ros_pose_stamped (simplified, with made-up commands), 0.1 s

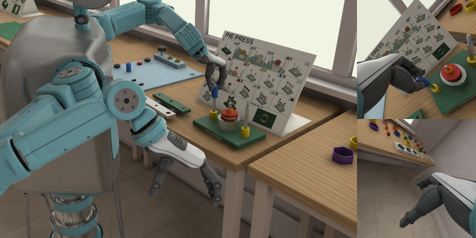R 270 -479 222, 0 0 -100, 96 -29 0, 96, tips 15 -12 123, 21 106 124, 4 106 125. L 498 227 149, 4 2 -100, -88 -48 -4, 15, tips 16 -30 125, 25 -60 126, 7 -61 126. Base. Camera 153 -1137 710, 14 89 -44, 99 -15 1
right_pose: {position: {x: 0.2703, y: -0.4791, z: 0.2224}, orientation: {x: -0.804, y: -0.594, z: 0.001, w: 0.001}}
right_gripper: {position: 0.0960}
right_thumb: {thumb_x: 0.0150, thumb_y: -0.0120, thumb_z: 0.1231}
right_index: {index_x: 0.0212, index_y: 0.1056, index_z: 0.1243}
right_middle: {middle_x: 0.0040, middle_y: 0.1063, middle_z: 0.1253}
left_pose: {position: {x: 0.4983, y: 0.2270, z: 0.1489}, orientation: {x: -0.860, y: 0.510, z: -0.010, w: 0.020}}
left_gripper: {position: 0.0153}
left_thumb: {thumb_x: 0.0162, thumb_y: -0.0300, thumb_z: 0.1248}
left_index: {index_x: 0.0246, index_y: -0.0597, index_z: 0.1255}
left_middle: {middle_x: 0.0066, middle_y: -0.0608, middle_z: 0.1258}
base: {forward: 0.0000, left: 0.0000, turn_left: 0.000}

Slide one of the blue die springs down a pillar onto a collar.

right_pose: {position: {x: 0.2705, y: -0.4791, z: 0.2223}, orientation: {x: -0.804, y: -0.594, z: 0.001, w: 0.001}}
left_pose: {position: {x: 0.4989, y: 0.2275, z: 0.1192}, orientation: {x: -0.860, y: 0.510, z: -0.011, w: 0.021}}
left_gripper: {position: 0.0007}
left_thumb: {thumb_x: 0.0176, thumb_y: -0.0441, thumb_z: 0.1212}
left_index: {index_x: 0.0232, index_y: -0.0532, index_z: 0.1235}
left_middle: {middle_x: 0.0062, middle_y: -0.0531, middle_z: 0.1227}
base: {forward: 0.0000, left: 0.0002, turn_left: 0.000}
